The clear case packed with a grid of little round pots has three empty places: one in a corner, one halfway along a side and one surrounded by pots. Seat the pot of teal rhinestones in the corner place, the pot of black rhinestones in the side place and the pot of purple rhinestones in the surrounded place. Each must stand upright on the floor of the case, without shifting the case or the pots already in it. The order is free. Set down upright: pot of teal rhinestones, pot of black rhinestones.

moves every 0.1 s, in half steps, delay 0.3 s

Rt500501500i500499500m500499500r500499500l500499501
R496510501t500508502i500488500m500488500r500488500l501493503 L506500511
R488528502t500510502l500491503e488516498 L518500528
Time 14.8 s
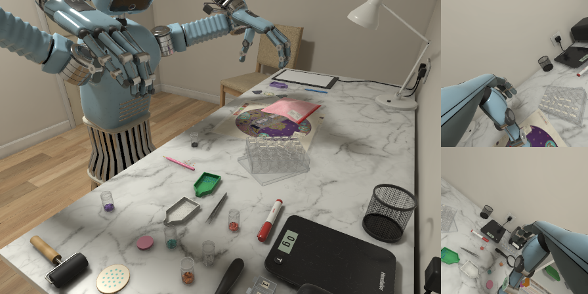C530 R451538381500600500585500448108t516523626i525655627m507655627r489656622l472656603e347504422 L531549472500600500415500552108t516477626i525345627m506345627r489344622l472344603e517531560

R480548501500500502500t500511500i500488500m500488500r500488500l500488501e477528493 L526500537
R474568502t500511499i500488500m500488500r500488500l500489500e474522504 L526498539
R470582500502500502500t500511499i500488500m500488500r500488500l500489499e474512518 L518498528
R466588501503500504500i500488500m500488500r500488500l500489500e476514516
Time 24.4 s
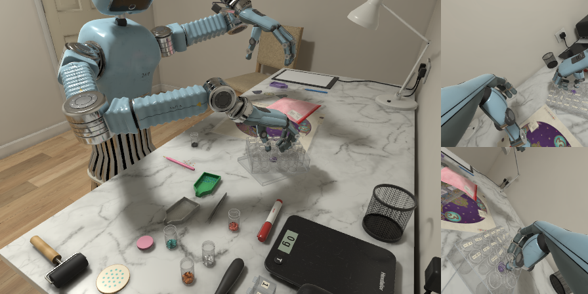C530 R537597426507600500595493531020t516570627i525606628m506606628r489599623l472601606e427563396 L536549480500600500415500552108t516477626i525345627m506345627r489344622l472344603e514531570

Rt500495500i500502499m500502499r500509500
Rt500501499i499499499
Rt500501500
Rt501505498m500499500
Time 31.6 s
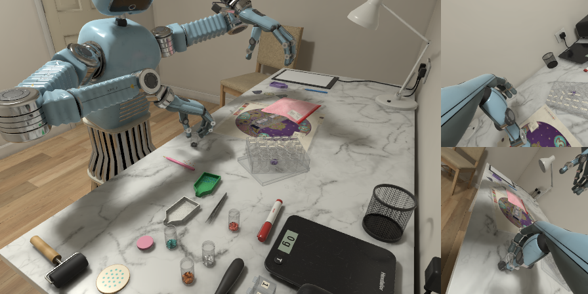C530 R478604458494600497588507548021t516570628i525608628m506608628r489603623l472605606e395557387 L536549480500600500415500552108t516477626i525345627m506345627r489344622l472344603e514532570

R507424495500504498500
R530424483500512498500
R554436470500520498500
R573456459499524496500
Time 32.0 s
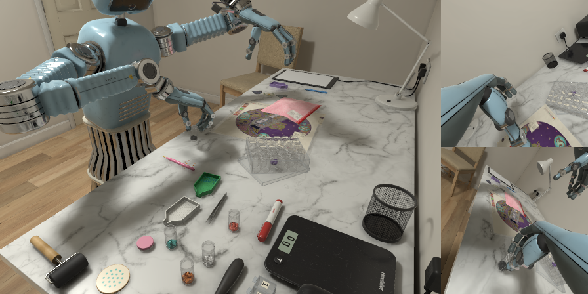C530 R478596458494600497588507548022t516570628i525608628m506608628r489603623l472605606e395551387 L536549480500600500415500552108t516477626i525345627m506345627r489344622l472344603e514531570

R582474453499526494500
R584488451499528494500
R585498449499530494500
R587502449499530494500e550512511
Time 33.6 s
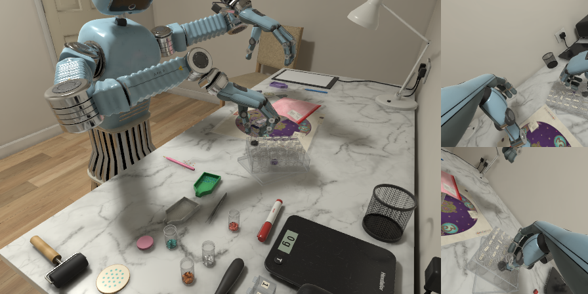C530 R524588432502600498600498498022t516570628i525608628m506608628r489603623l472605606e422554392 L536549480500600500415500552108t516477626i525345627m506345627r489344622l472344603e514531570

R498508502
R498510500
R500514500
R500518500
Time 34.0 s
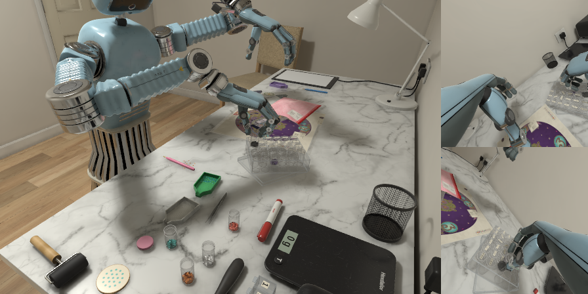C530 R524589432502600497600498497022t516570628i525608628m506608628r489603623l472605606e422555393 L537549480500600500415500552108t516477626i525345627m506345627r489344622l472344603e514531570

R500520500
R498520502
R498520502
R500518500
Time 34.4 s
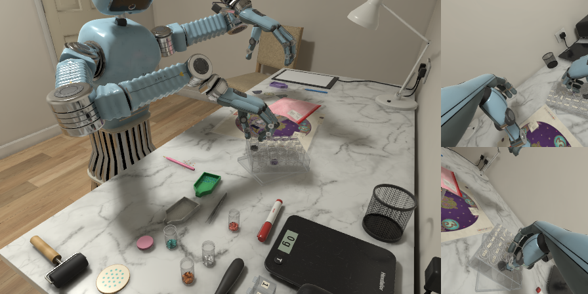C530 R524592432501600497600498497022t516570628i525608628m506608628r489603623l472605606e422557393 L537549480500600500415500552108t516477626i525345627m506345627r489344622l472344603e514531570

R500514500
R500512500
hold
hold
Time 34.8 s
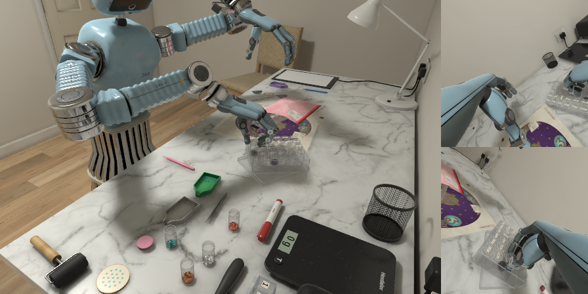C530 R524596432501600498600498497022t516570628i525608628m506608628r489603623l472605606e421559393 L537549480500600500415500552108t516477626i525345627m506345627r489344622l472344603e514531570

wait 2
R498500500
hold
R498498500
R498498500
hold
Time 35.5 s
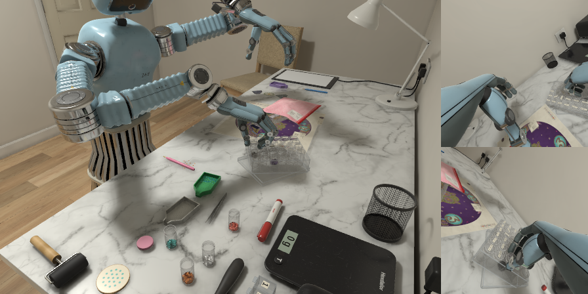C530 R524598432502600498600498497022t516570628i525608628m506608628r489603623l472605606e421560393 L537549480500600500415500552108t516477626i525345627m506345627r489344622l472344603e514531570

hold
Rt501501500m500499500r500499500
Rt500501500i500499500r500499500
Rt500499500i500501500m500501500r500501500l500501500
Rt499495499i500504500m500504500r500504500l500504500
Rt500495499r500505500
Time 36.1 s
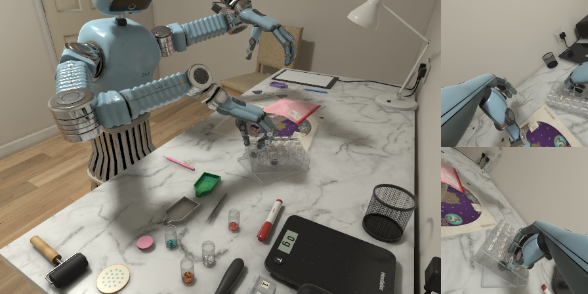C530 R523598432502600498600498497022t516570628i525608628m506608628r489603623l472605606e421560393 L536549480500600500415500552108t516477626i525345627m506345627r489344622l472344603e514531570

Rt500497499m500503500r500506500l500505500
Rt501500499r500507500l500507500
hold
Rt500498499
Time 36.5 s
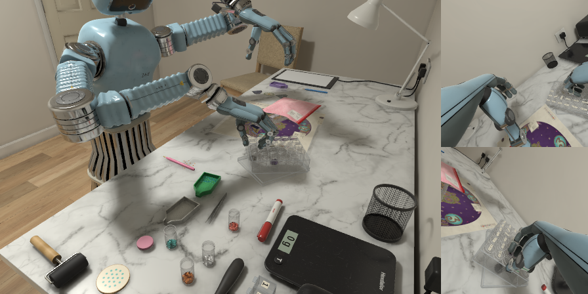C530 R523598432502600498600498497029t516566627i525611628m506611628r489606623l472609606e421560393 L536549480500600500415500552108t516477626i525345627m506345627r489344622l472344603e514531570

Rt500502498
hold
hold
R502484500500500498500
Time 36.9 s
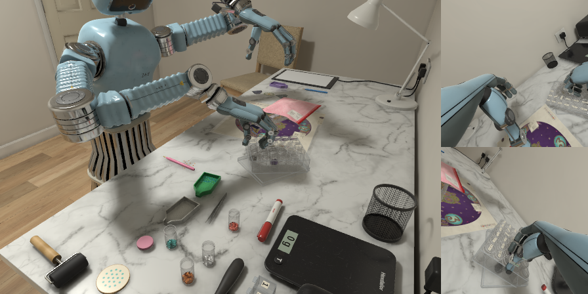C530 R523598432502600498600498497030t516565627i525611628m506612627r489612623l472615606e421560393 L536549480500600500415500552108t516477626i525345627m506345627r489344622l472344603e514531570

R510468499
R533470493501498492500
R559482487502494488500t500502500i500499500m500499500r500499500l500499500
R574492483504494483500
R582496482503494479500
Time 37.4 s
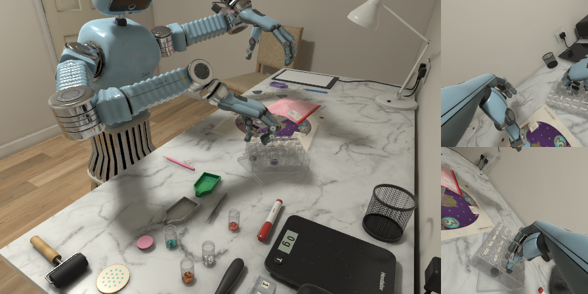C530 R525593432503600497600497498029t516566627i525611628m506612628r489612623l472615606e422559393 L536549480500600500415500552108t516477626i525345627m506345627r489344622l472344603e514531570

R576504483501494482500e533516519
R565512486502496486500
R539518492500498490500
R516522496
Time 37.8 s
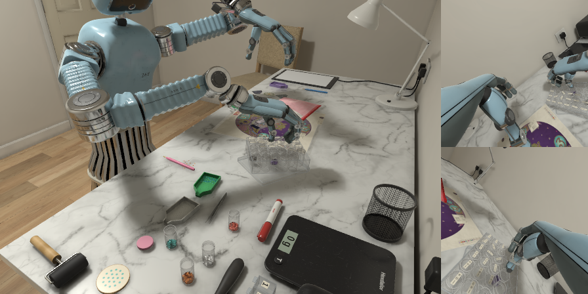C530 R543592428515599500599485502027t516568627i525611628m506611628r489611623l472614606e428562396 L537549480500600500415500552108t516477626i525345627m506345627r489344622l472344603e514531570

R504518497
R500510500
R500504502
R500502502
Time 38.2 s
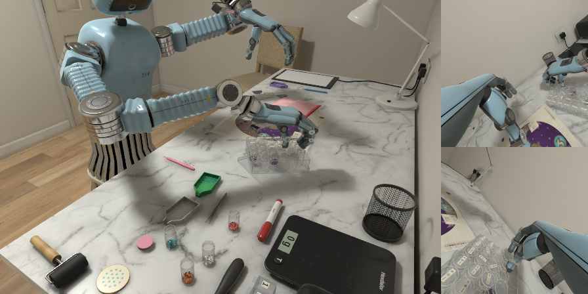C530 R550596426520598501598480504026t516568627i525611628m506611628r489611623l472614606e433565399 L536549480500600500415500552108t516477626i525345627m506345627r489344622l472344603e514531570

R500502500
R502502500
R504502499
R502502502
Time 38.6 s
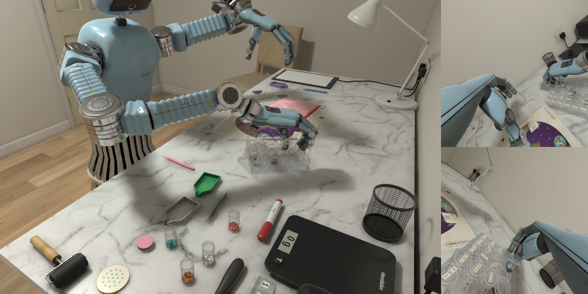C530 R550597426521598501598479504026t516568627i525611628m506611628r489611623l472614606e433566399 L536549480500600500415500552108t516477626i525345627m506345627r489344622l472344603e514531570

R500502500
hold
hold
R500500500t500499500
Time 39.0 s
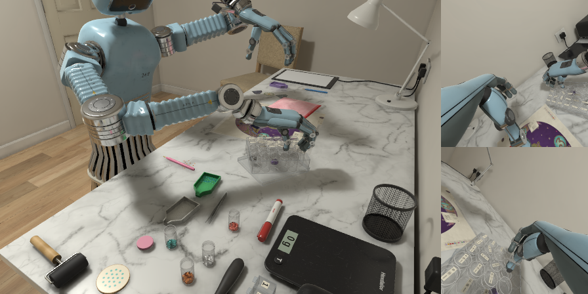C530 R551598427521598501598479504026t516568627i525611628m506611628r489611623l472614606e433566400 L537549480500600500415500552108t516477626i525345627m506345627r489344622l472344603e514531570

hold
hold
R500496500
R498490500
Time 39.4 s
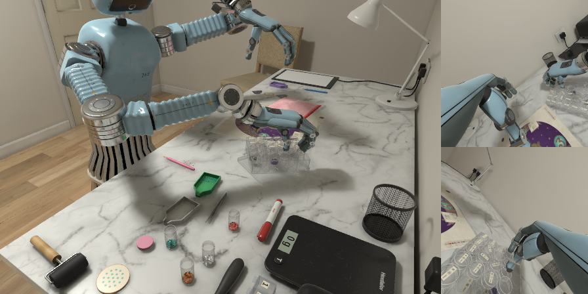C530 R551598426521598501598479504026t516568627i525611628m506611628r489611623l472614606e433566400 L536549480500600500415500552108t516477626i525345627m506345627r489344622l472344603e514531570

R490484500497506505500
R482480501492514511500t500502502i500495500m500495500r500495500l500495500
R476486502487520518500t500506500
R474494500485524522500i500495500m500495500r500495500l500495500
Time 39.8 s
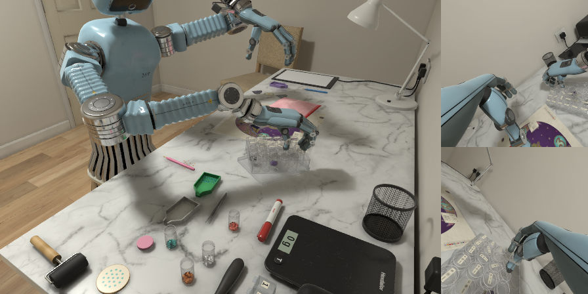C530 R551597426520598500598480503027t516567627i525611628m506611628r489611623l472614606e433566400 L537549480500600500415500552108t516477626i525345627m506345627r489344622l472344603e514531570

R474498500485526522500t500501500i500500499m500500499r500497500l500497500
R474502500485524520500t501500500i500500499m500501500
R478512501488518516500t500501500i500499500m500499500
R486520500492512511500t500498500
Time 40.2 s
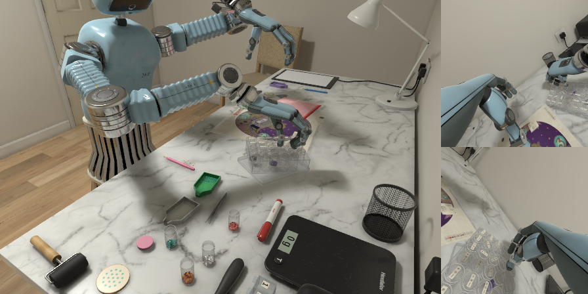C530 R545594426506599489599493488017t516573627i525606628m506606628r489606623l472609606e436561401 L537549480500600500415500552108t516477626i525345627m506345627r489344622l472344603e514531570

R494512501495504507500t500501499i500498501m500497500
Ri500499500
R498500500
hold
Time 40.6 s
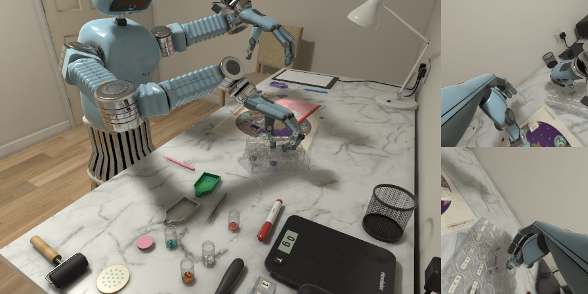C530 R540597425493598481597502476016t516573627i525605627m506605627r489605623l472608606e441559404 L537549480500600500415500552108t516477626i525345627m506345627r489344622l472344603e514531570

hold
hold
R498480498
R493460495t500496501i500506500m500506500r500506500l501506500e497472494
R476446477502500500500t500489502i500513500m500514500r500513500l501513500
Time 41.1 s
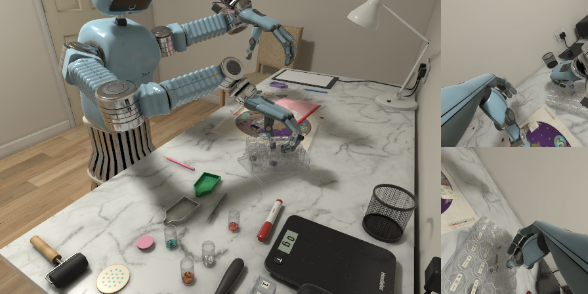C530 R540597425493598481597502477013t517574626i525604627m506604627r489605623l472608606e441559404 L537549480500600500415500552108t516477626i525345627m506345627r489344622l472344603e514531570

R459444458504500501500t500488501
R442460440506500501500t500493501m500508500
R433478429506500501500t500495500
R428492424506500501500t499495500
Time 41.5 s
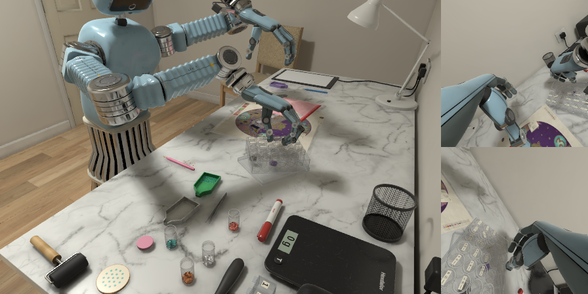C530 R537589422493598482597503477028t517568628i525613627m506613627r489614623l473617607e439554402 L537549480500600500415500552108t516477626i525345627m506345627r489344622l472344603e514531570

R426496422506500499500t500501498e406488464
R426498422506500499500t500501499e403484470
R426498424506500501500e404484478
R428500424506500501500t500500499e407482486
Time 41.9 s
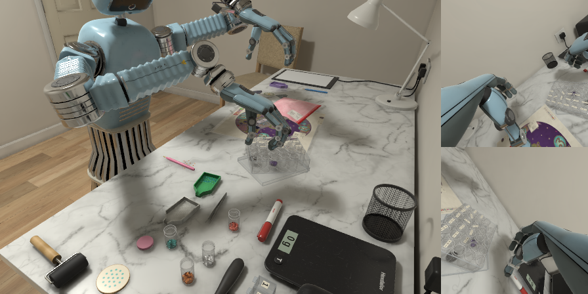C530 R522584406493599486597504477041t516559629i525617627m506617627r489618623l473620606e422551393 L536549480500600500415500552108t516477626i525345627m506345627r489344622l472344603e514531570

R428500424508498501500
R426500424508498501500
R428498424506500501500
R428498424506500501500
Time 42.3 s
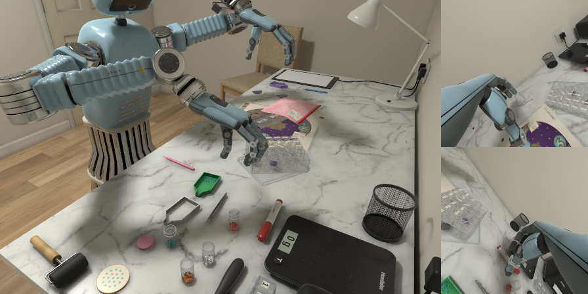C530 R506584389493599491597504478040t516561627i525617627m506617627r489618623l473620606e401548387 L537549480500600500415500552108t516477626i525345627m506345627r489344622l472344603e514531570

R428500424506500501500
R428504424506500501500
R429514428506500501500
R438532436504500501500
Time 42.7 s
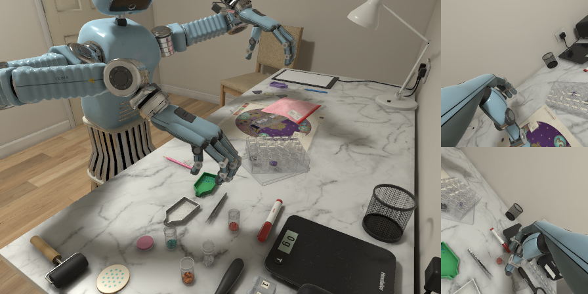C530 R490584373493600496598506479039t516562627i525617627m506617627r489618623l473620606e383543388 L537549480500600500415500552108t516477626i525345627m506345627r489344622l472344603e514531570

R450548447504500501500
R469550468
R486542488
R496524499
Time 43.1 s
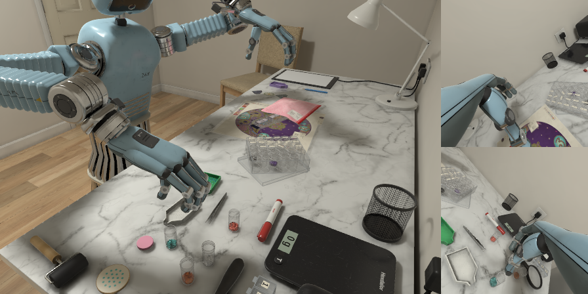C530 R475589358493600500598507480039t516562627i525617627m506617627r489618623l473620606e372539391 L536549480500600500415500552108t516477626i525345627m506345627r489344622l472344603e514531570

R500508500500500500500
hold
hold
hold
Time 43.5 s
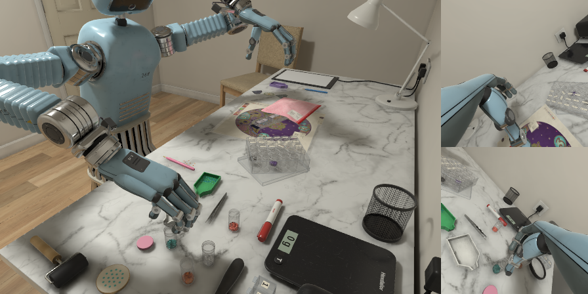C530 R472596355493600501598507480039t516562627i525617627m506617627r489618623l473620606e371541391 L536549480500600500415500552108t516477626i525345627m506345627r489344622l472344603e514531570

hold
hold
hold
R498498502
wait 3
R502510498
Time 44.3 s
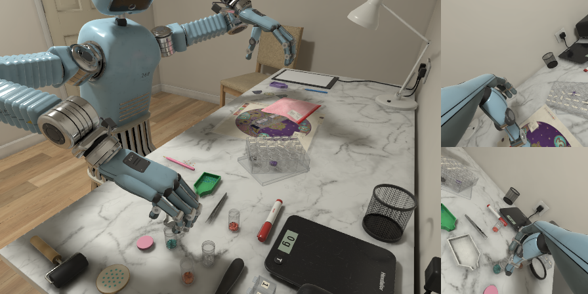C530 R472597355493600501598507480039t516562627i525617627m506617627r489618623l473620606e371541391 L536549480500600500415500552108t516477626i525345627m506345627r489344622l472344603e514531570

R504520497t500501500r500497500l500497500
R504528497t500502500i500499500m500499500
R502528498i500497500m500497500e504508497
R500522500i500499500m500499500e504504497
R500514500t500501500i500499500e502502498
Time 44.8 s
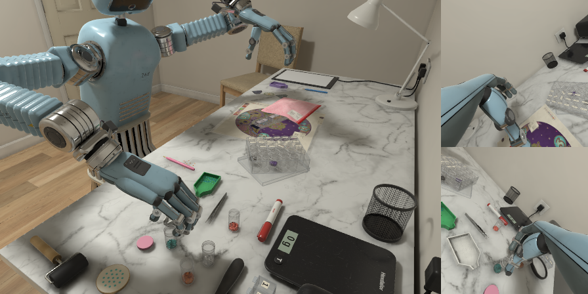C530 R472599355493600501598507480039t516562627i525617627m506617627r489617623l473620606e371542391 L536549480500600500415500552108t516477626i525345627m506345627r489344622l472344603e514531570

Ri500499500m500499500
R500500500m500499500
hold
Rt500504499i500495500m500495500r500495500l500496500
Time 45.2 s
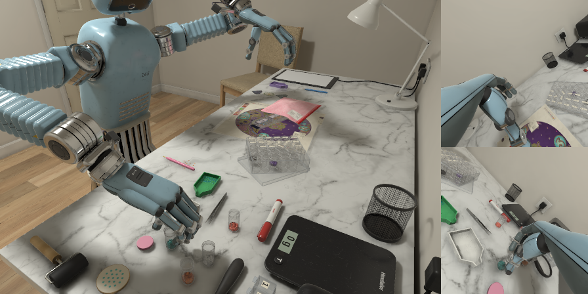C530 R473604354493600501598507480036t516563627i525615627m506616627r489615623l473618606e372544390 L536549480500600500415500552108t516477626i525345627m506345627r489344622l472344603e514531570

hold
Rt500504499i500495500m500495500r500495500l500496500
Rt500504502i500495500m500495500r500495500l500496500
Rt500504500i500495500m500495500r500495500l500495500
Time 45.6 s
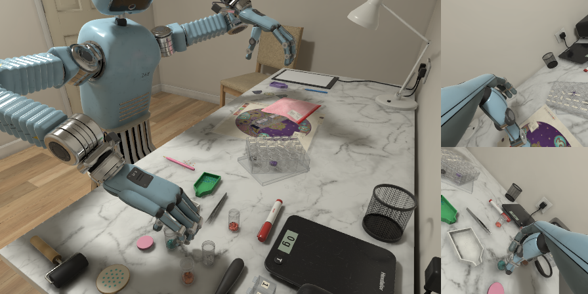C530 R473604354493600501598507480033t516564627i525613627m506614627r489614623l473617606e372544390 L536549480500600500415500552108t516477626i525345627m506345627r489344622l472344603e514531570

Rt500504500i500499500m500495500r500495500
Rt500500499m500495500r500495500l500495500
Rt500501500i500499500m500500499r500496500l500495500
hold
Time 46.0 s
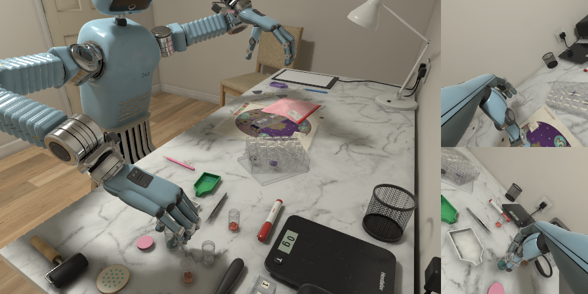C530 R473604354493600501598507480022t516569628i525607627m506607628r489607623l473611606e372544390 L536549480500600500415500552108t516477626i525345627m506345627r489344622l472344603e514531570

Ri500498500
Rl500499500
Rm500499500
hold
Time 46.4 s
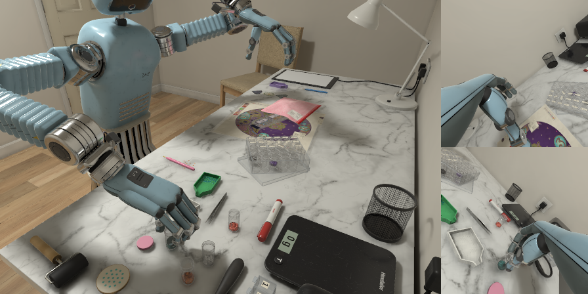C530 R473604354493600501598507480021t516570628i525608628m506606627r489602623l473605606e372544390 L536549480500600500415500552108t516477626i525345627m506345627r489344622l472344603e514531570

hold
R500480502
R500458502
R500434502
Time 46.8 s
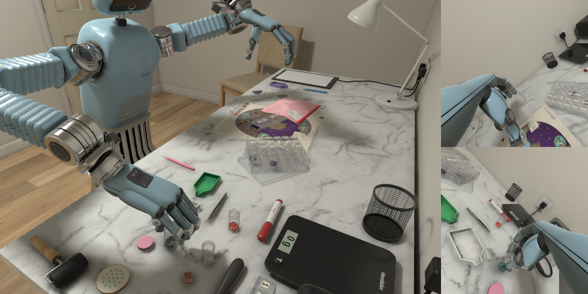C530 R473604354493600501598507480021t516569628i525607628m506606627r489602623l473604606e372544390 L536549480500600500415500552108t516477626i525345627m506345627r489344622l472344603e514531570

R505418505
R523416519502500500500
R543424532502500498500
R560446548
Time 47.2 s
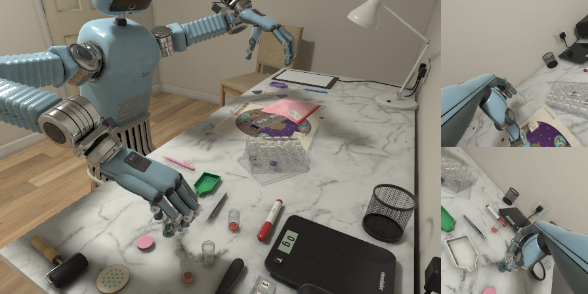C530 R473594355493600501598507480021t516569628i525607628m506606627r489602623l473604606e372541391 L536549480500600500415500552108t516477626i525345627m506345627r489344622l472344603e514531570

R571466558501500496500
R578482561
R580492563e561516491
R580496563499498496500e564512494
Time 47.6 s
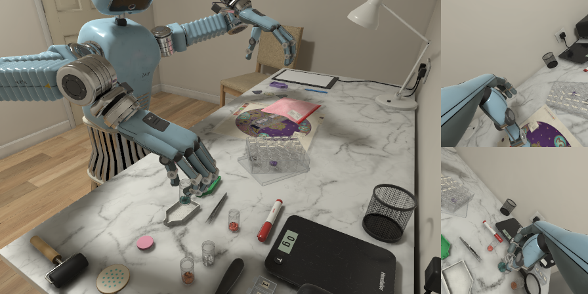C530 R484579363494600502598506480021t516569628i525607628m506606627r489602623l473604606e377540390 L536549480500600500415500552108t516477626i525345627m506345627r489344622l472344603e514531570

R578498565501498494500
R578500563
R578502563501500496500
R578498563
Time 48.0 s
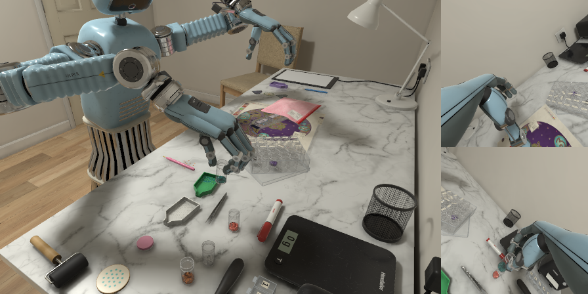C530 R499578375496600503598504480021t516569628i525607628m506606627r489602623l473604606e391543387 L537549480500600500415500552108t516477626i525345627m506345627r489344622l472344603e514531570

R578498563499500496500
R580498563499500496500
R578500563501500496500
R578498563501500494500e575504527
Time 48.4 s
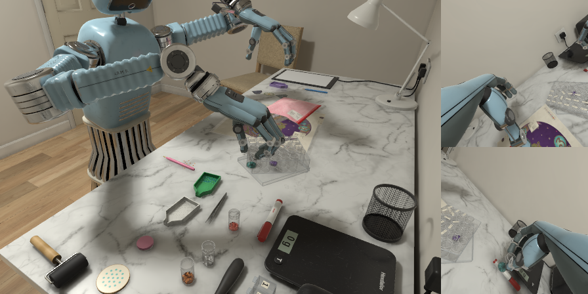C530 R519578391499600504598502480021t516569628i525607628m506606627r489602623l473604606e407547388 L536549480500600500415500552108t516477626i525345627m506345627r489344622l472344603e514531570

R578500563e578500533
R578504561501500496500e574504537
R576510561501500496500
R569522554499500496500
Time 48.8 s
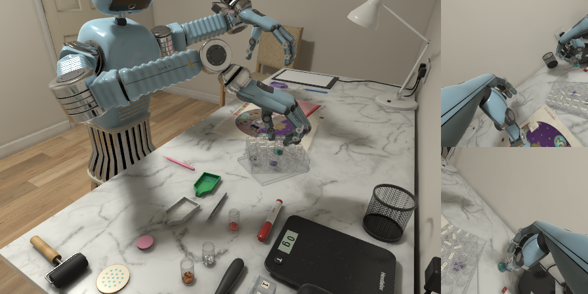C530 R537578405501600505598500480021t516569628i525607628m506606627r489602623l473604606e425549394 L536549480500600500415500552108t516477626i525345627m506345627r489344622l472344603e514531570

R557532546499500496500
R534538527
R514536510
R504522501
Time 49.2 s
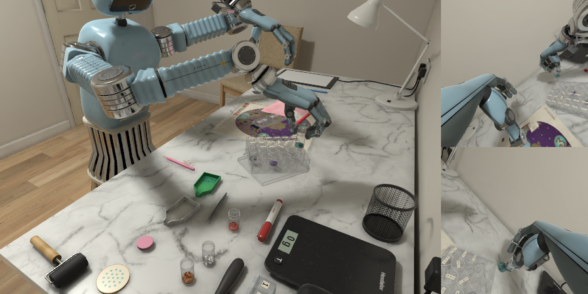C530 R554581418503600505598498481021t516569628i525607628m506606627r489602623l473604606e441551403 L537549480500600500415500552108t516477626i525345627m506345627r489344622l472344603e514532570

R500508500
R498500500
hold
hold
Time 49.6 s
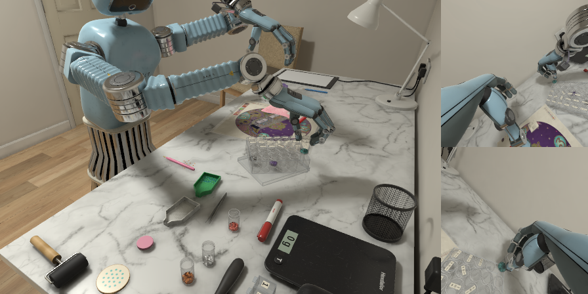C530 R557587420504600505598497480021t516569628i525607628m506606627r489602623l473604606e446554407 L536549480500600500415500552108t516477626i525345627m506345627r489344622l472344603e514532570

hold
R502504498
R503508495
R502510498
R500510500
